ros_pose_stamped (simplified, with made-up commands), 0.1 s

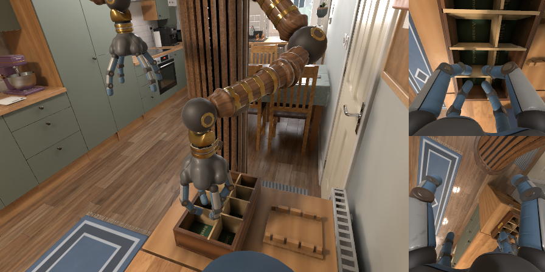R 406 45 349, 0 0 -100, 0 100 0, 195, tips 0 -110 179, 109 0 179, 0 109 179, -109 0 179. L 526 498 83, 2 3 -100, -90 45 0, 37, tips 0 29 179, 29 0 178, 0 -28 178, -30 0 179. Base. Camera 865 843 580, -62 -62 -48, -67 74 -8
right_pose: {position: {x: 0.4056, y: 0.0448, z: 0.3495}, orientation: {x: -0.001, y: -1.000, z: 0.001, w: 0.001}}
right_gripper: {position: 0.1954}
right_thumb: {thumb_x: 0.0000, thumb_y: -0.1096, thumb_z: 0.1789}
right_index: {index_x: 0.1094, index_y: 0.0000, index_z: 0.1790}
right_middle: {middle_x: 0.0000, middle_y: 0.1094, middle_z: 0.1790}
right_ring: {ring_x: -0.1094, ring_y: 0.0000, ring_z: 0.1790}
left_pose: {position: {x: 0.5260, y: 0.4978, z: 0.0827}, orientation: {x: -0.527, y: 0.850, z: 0.007, w: 0.016}}
left_gripper: {position: 0.0373}
left_thumb: {thumb_x: 0.0000, thumb_y: 0.0289, thumb_z: 0.1786}
left_index: {index_x: 0.0286, index_y: 0.0002, index_z: 0.1783}
left_middle: {middle_x: 0.0000, middle_y: -0.0280, middle_z: 0.1782}
left_ring: {ring_x: -0.0304, ring_y: 0.0002, ring_z: 0.1787}
base: {forward: 0.0000, left: 0.0000, turn_left: 0.000}

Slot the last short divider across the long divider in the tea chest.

right_pose: {position: {x: 0.4054, y: 0.0447, z: 0.3495}, orientation: {x: 0.000, y: -1.000, z: 0.000, w: 0.000}}
left_pose: {position: {x: 0.5173, y: 0.4980, z: 0.1215}, orientation: {x: -0.526, y: 0.850, z: 0.007, w: 0.016}}
left_gripper: {position: 0.0397}
left_thumb: {thumb_x: 0.0000, thumb_y: 0.0299, thumb_z: 0.1785}
left_index: {index_x: 0.0301, index_y: 0.0002, index_z: 0.1782}
left_middle: {middle_x: 0.0000, middle_y: -0.0301, middle_z: 0.1787}
left_ring: {ring_x: -0.0303, ring_y: 0.0002, ring_z: 0.1783}
base: {forward: -0.0001, left: 0.0001, turn_left: 0.000}
